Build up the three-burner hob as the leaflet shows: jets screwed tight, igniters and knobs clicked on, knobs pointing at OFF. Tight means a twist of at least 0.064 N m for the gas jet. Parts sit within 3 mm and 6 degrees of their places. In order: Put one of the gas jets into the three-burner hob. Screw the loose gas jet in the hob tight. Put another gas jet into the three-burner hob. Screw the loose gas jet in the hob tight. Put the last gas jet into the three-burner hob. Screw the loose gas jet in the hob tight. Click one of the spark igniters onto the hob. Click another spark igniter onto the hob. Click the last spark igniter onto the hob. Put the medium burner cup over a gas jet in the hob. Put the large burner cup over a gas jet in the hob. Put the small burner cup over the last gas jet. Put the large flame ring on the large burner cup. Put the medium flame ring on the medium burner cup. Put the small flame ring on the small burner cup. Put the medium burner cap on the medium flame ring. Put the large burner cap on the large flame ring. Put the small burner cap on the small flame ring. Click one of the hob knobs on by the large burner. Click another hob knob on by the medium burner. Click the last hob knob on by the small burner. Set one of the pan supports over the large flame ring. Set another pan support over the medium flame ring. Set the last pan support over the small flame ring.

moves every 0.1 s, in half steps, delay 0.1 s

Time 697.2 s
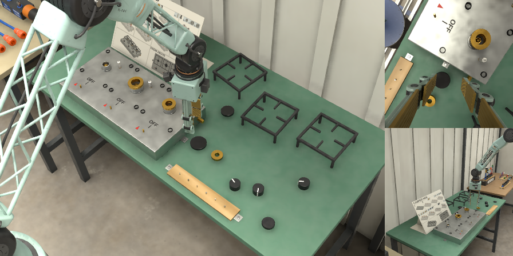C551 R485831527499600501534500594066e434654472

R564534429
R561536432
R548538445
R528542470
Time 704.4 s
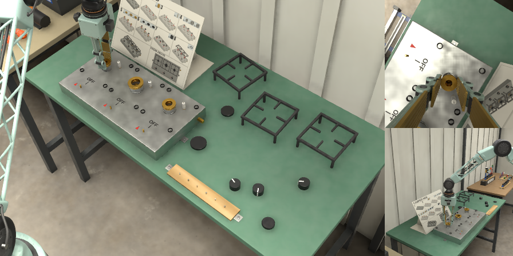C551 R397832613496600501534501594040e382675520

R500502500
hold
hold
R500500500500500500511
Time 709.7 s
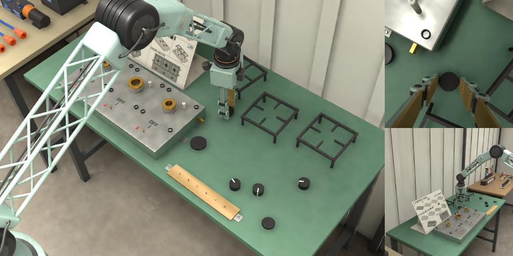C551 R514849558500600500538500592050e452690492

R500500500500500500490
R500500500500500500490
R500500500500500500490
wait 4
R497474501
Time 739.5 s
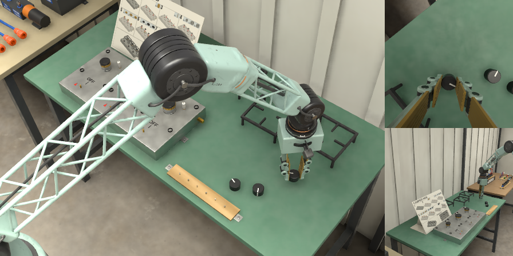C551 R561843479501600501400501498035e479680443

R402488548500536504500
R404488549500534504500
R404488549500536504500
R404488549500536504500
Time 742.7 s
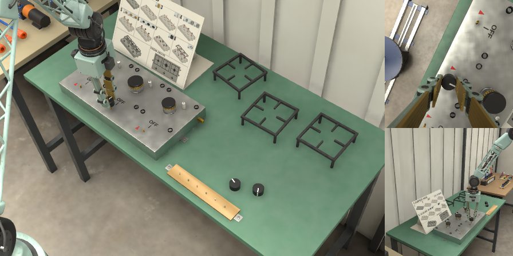C551 R406829558501600499541500591035e385648494

hold
hold
R499506502
R499512502498500499500
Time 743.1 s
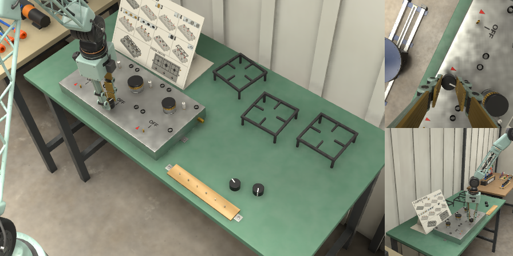C551 R406831558500600500541500591035e386649494

R499514502
R500512500
R500510500
R500510500
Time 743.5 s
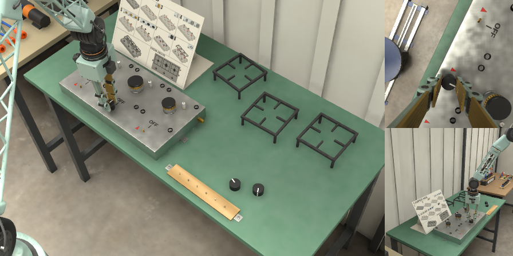C551 R406833558500600499541501591035e386650496

R500506500
hold
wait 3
R500508500
R500516500
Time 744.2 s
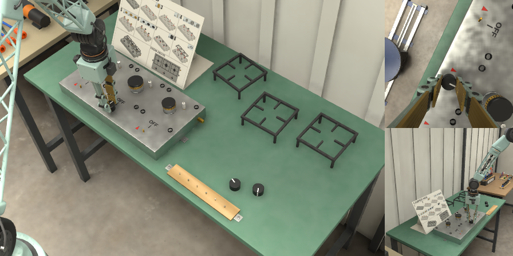C551 R406834558500600500541500591035e387651497

R500522500
R500526500
R500528500
R500526500
R500518500
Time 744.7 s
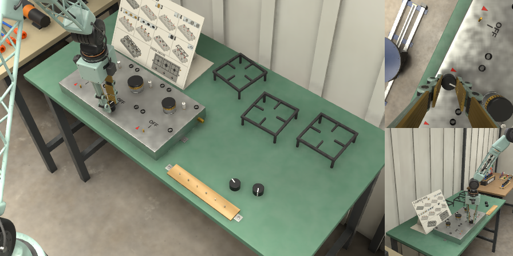C551 R406835558500600500541500591036e387651497

R500510500
R500504500
R499498502
R499496502
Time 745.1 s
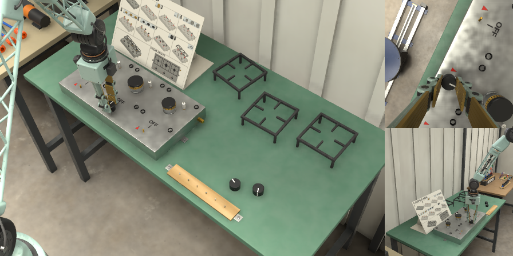C551 R406835558500600500541500591035e387651497

hold
hold
R500496500500500500514
hold
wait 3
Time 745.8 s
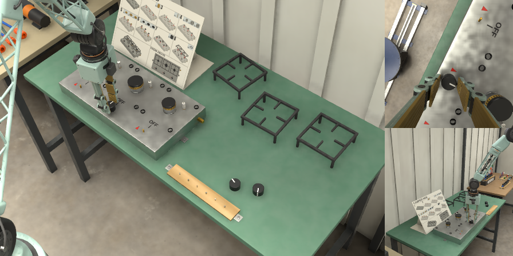C551 R406834558500600500541500591050e387651497

hold
R503484499
R504456498
R523446481500496500512
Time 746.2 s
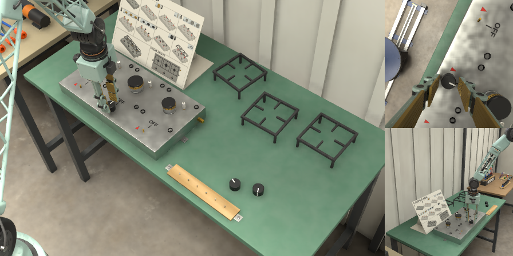C551 R406832558500600500541500591050e386650496

R555468456500486500500
R580494439499480502500
R589508431499478502500
R589512430498476499500
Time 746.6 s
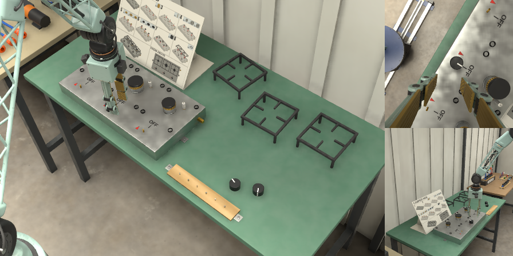C551 R418826549499600500531500595062e392644487

R589512430498476499500
R589512430498478499500
R591512432499478497500
R589514431498476496500
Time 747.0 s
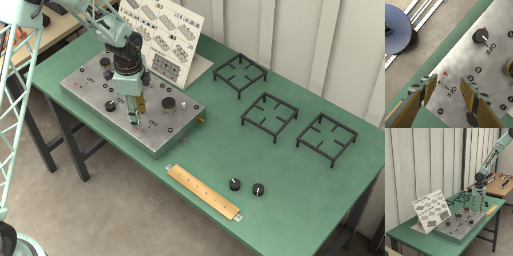C551 R438829534498600501514499599062e405644480

R588512429498476496500
R589512431498478496500
R589512431498478496500
R589514431498478496500
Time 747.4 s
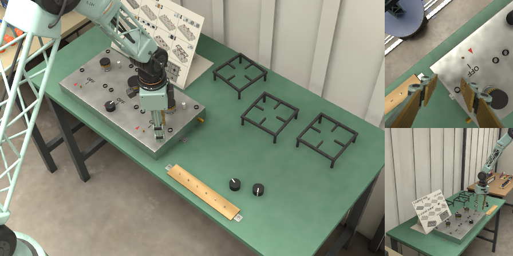C551 R457831519499600501496499600062e419645472

R589514431497476498500
R589512431497476498500
R589512431498478496500
R589514431498478496500
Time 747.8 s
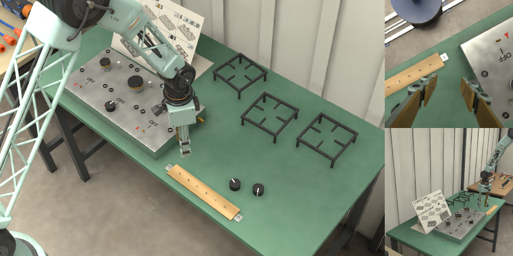C551 R476834504498600501479499598062e432647464

R589514431498478496500
R589514431498476496500
R589512431498476496500
R590512433498478496500
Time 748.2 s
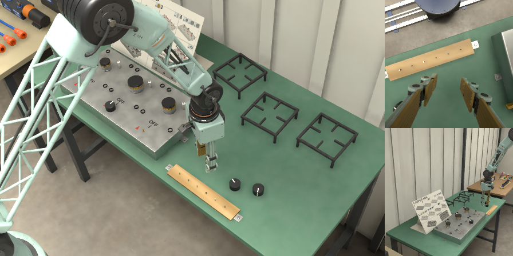C551 R495836490498600501462498592062e445651455

R588514432498478496500
R575518443498480496500
R553524460498486496500
R528524477
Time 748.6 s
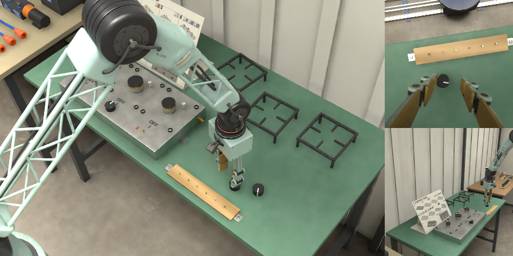C551 R513839477498600501448498586062e456656446

R512514491498498496500
hold
hold
hold
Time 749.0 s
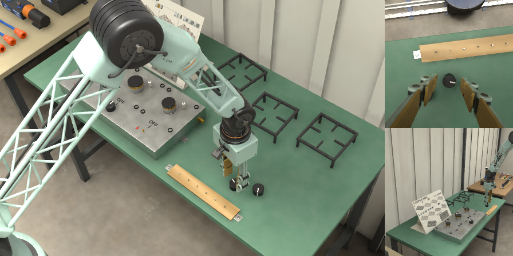C551 R515842475499600500447499585062e459658445

R502516504498500499490
R505530508
R503536507
R500526500
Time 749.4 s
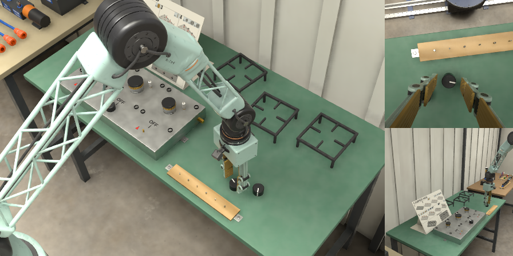C551 R516846476499600499447500585062e461660446

R500514500
hold
hold
R500500500500500500460
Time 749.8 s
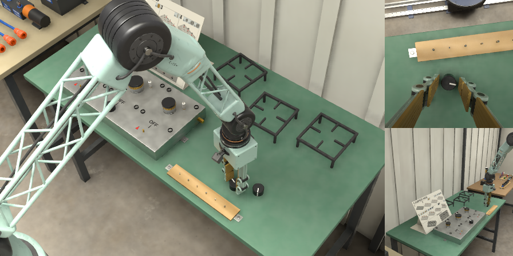C551 R516849476500600500447500585052e463663448

R500500500500500500460
R500500500500500500460
R500500500500500500490
R500500500500500500490
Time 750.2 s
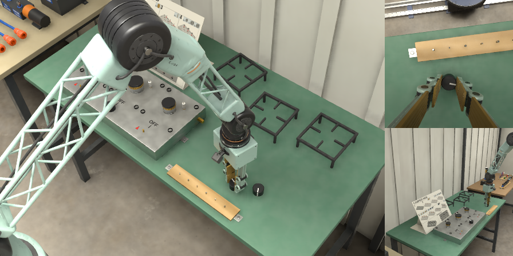C551 R516849476500600500447500585036e463663448

R500500500500500500490
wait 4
R489478507500506500500
R472458518500512500500
R448456536500522500500
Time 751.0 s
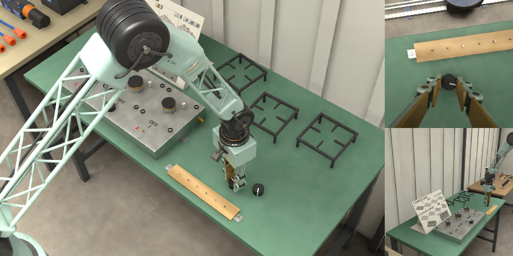C551 R514846477500600500449500586036e461662447

R426474551500532500500
R417482559499538502500
R413478557501540503500
R415480558502540504500
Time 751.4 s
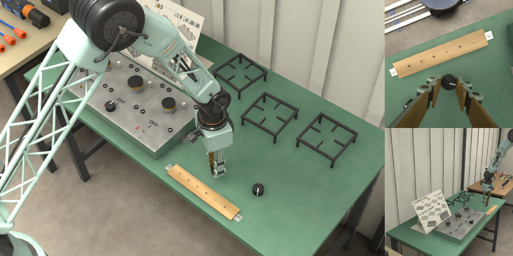C551 R499840487502600499472501596036e450654453

R415480558502538504500
R417480559501538503500
R418480558501538503500
R416480557502538504500
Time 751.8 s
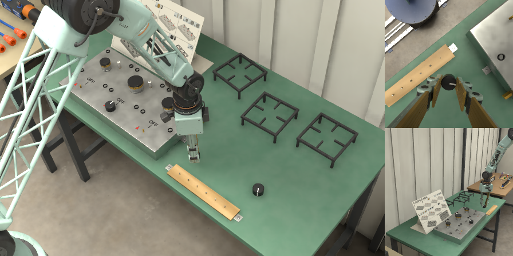C551 R481835500502600499501501600036e437649461

R416482557502538504500
R415478558502540504500
R415480558502540504500
R415480558502538504500
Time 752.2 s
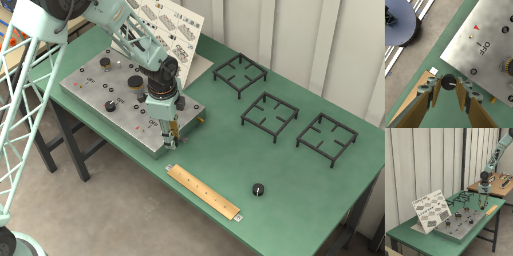C551 R462831512502600499530500595036e424644467

R415480558502538504500
R418482558502538504500
R423488553501536506500
R443508540501526506500
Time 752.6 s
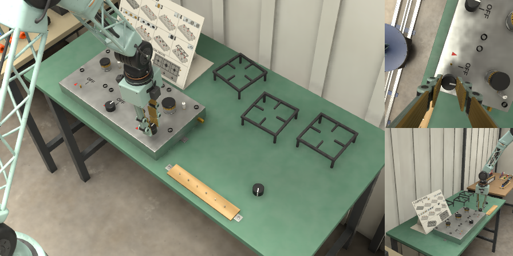C551 R444827524502600500556499583036e411641473

R467528524501514503500
R487528511
hold
hold
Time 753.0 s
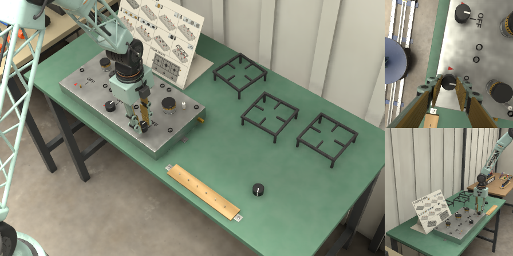C551 R438831529500600499563500577036e407644479

R502498501502500501500
R502500501
hold
R500502500
R500506500
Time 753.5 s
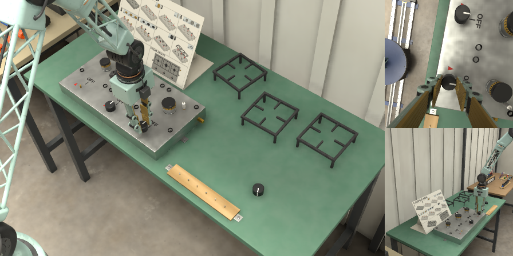C551 R438831529500600500563500577036e408644478

R500510500
R500514500
R500512500
R500512500
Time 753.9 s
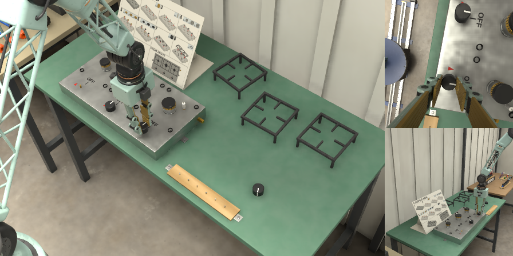C551 R438833529500600500563500577036e408645480

R500510500
R500508500
hold
hold
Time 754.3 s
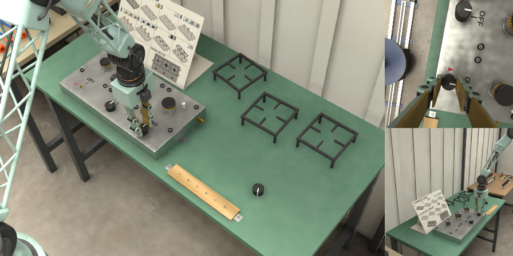C551 R438834529500600500563500577036e409646481

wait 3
R500510500
R500516500
R500522500
R500526500
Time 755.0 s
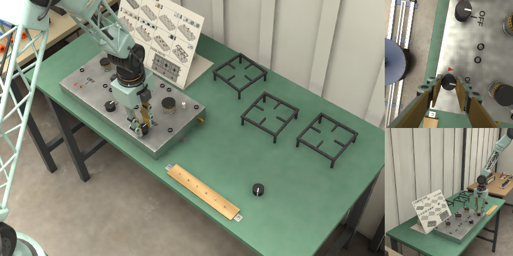C551 R438834529500600500563500577036e409646481

hold
hold
R500518500
R500510500
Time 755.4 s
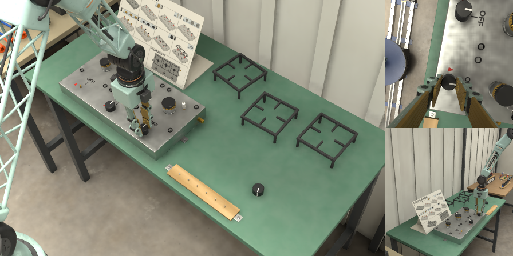C551 R438835529500600500563500577036e409646481

R500504500
R500498500
R500496500
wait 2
R500496500499502502513
hold
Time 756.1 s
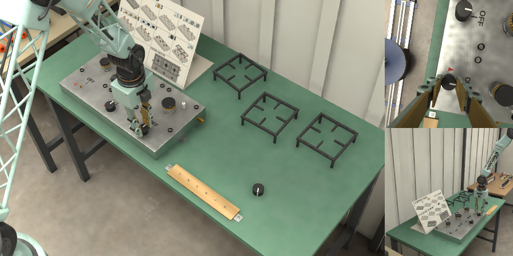C551 R438835529500600500563500577036e409646481

R500496500500500500500
hold
hold
hold
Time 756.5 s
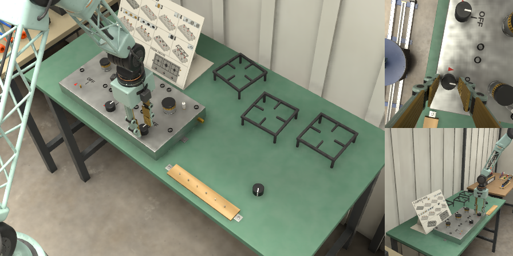C551 R438834529500600500564500577050e409646480

R501486498500500500512
R504462498
R527458483
R562478463
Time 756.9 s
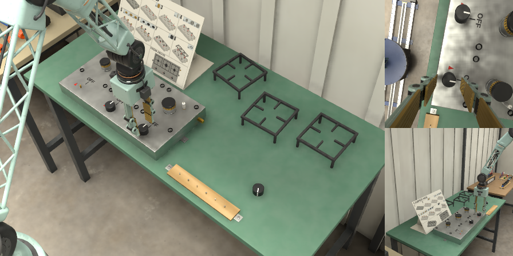C551 R439829528500600500564500577062e408643478

R589502447
R596510439
R596512439
R598512440
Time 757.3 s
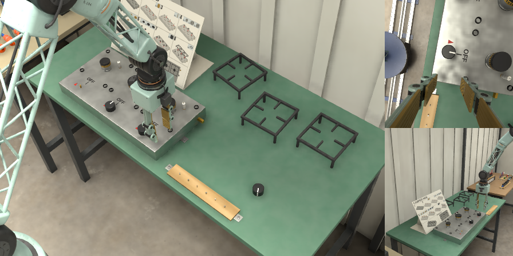C551 R457829517498600501563500577062e418643470

R599510441
R599510438
R597510437
R598510440
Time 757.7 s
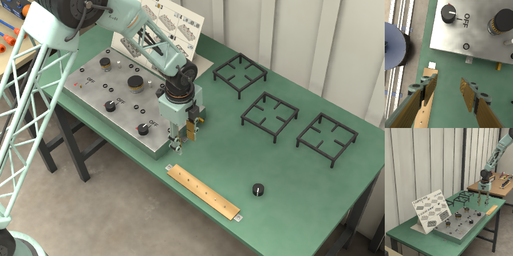C551 R478831504498600501564501577062e431646462

R598510440
R600512440
R599512438
R598512440
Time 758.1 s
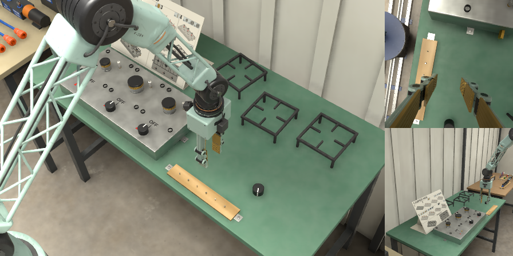C551 R499833491498600501564501577062e444650454

R598510440
R598512440
R598512440
R596514439
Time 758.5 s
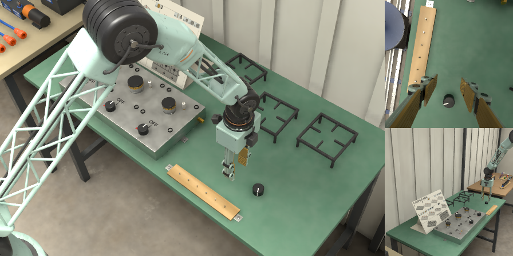C551 R520835479498600501563501577062e457656446

R579522452
R549536469
R524538487
hold
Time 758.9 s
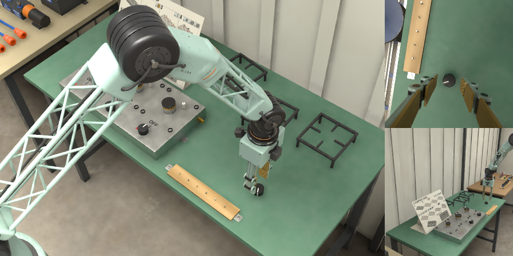C551 R534841470498600501564501577062e467663439

hold
R499498502
hold
R500510500499500497490
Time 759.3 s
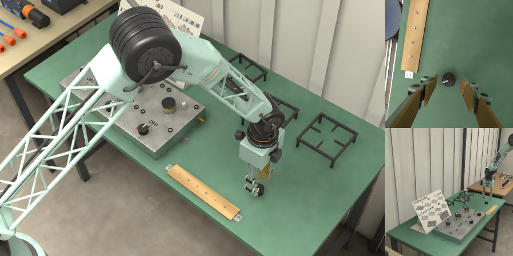C551 R534842470499600500564500577062e468665440

R501524498
R501532498500500500500
R500532500
R500520500
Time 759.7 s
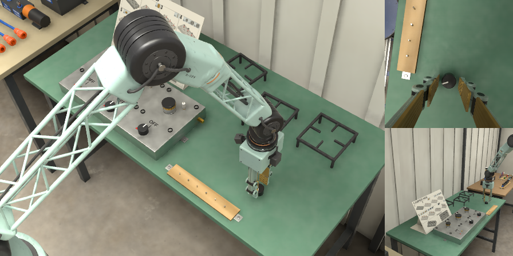C551 R535847470500600500564500577051e470667441

R500510500
R500500500
R500498500500500500460
R500500500500500500460
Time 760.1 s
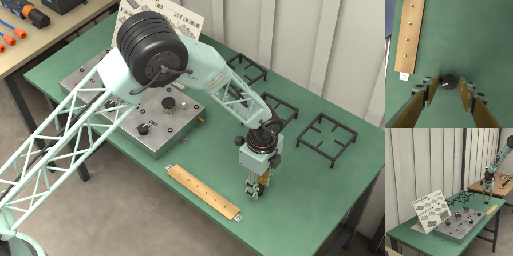C551 R535849470500600500564500577052e471669441

R500500500500500500460
R500500500500500500460
R500500500500500500490
R500500500500500500490
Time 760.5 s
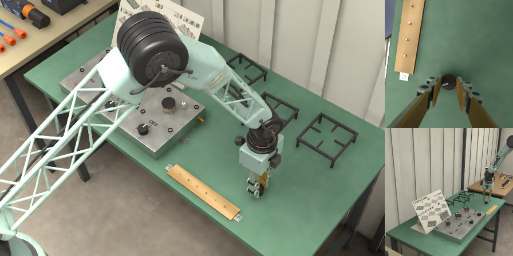C551 R535849470500600500564500577036e471669441

R500500500500500500490
hold
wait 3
R498470503
R492442509
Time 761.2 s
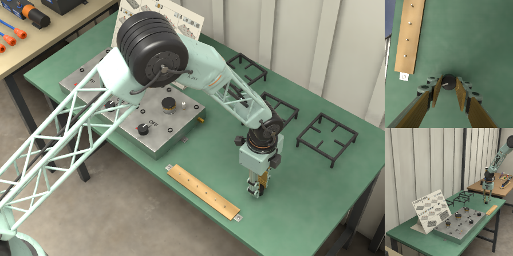C551 R535849470500600500564500577035e471669441

R473428525500490500500
R454442545499480502500
R437462557499470502500
R431480566499464502500
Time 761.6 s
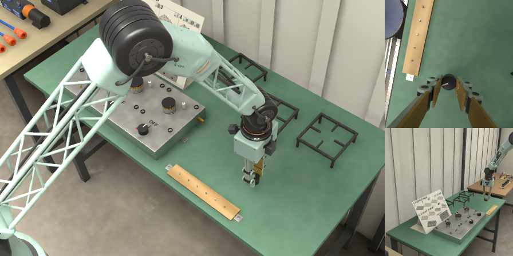C551 R529836475500600500558499582035e462660442

R428494568499462502500
R427494570501462503500
R426494567501462503500
R426494567501462503500
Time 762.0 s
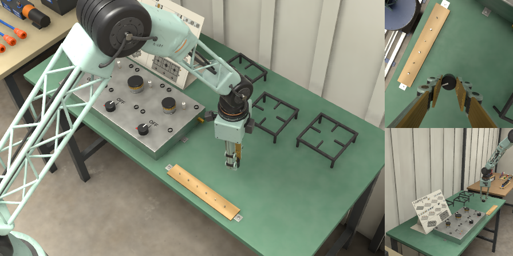C551 R514833489501600499533500594035e452655451

R426494567502462504500
R427494566502462504500
R425494564502462504500
R423494565501462503500
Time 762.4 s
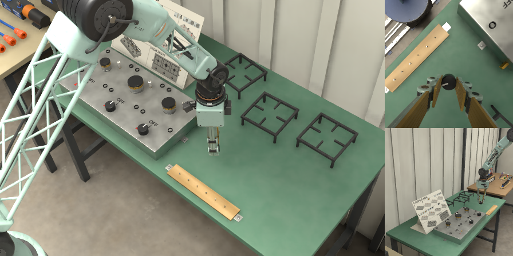C551 R498832503501600499505501600035e442652460

R424494563502462501500
R424494563502462501500
R422494562502464504500
R422494562502464504500
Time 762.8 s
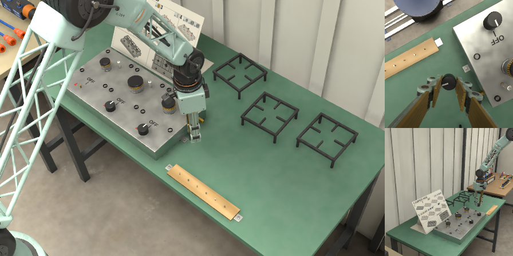C551 R481830517501600499476501597035e432650469

R423494561501462503500
R421492560501462503500
R420494561501462503500
R421494560502462504500
